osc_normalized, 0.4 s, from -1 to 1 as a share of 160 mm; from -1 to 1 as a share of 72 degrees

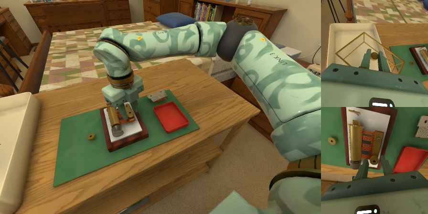R 521 -109 894, -1 0 -100, 31 -95 0, 35. L 608 324 993, 74 -36 -57, -44 -90 0, 21. Base. Head -31 45. Camera 205 -42 1226, 60 -37 -71, -52 -86 0

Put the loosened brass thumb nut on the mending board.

[0.002, 0.002, 0.002, -0.002, -0.002, 0.202, 0.76, 0.000, 0.000, 0.000, 0.000, 0.000, 0.000, 1.00, 0.000, 0.000, 0.000, 0.000, 0.000]
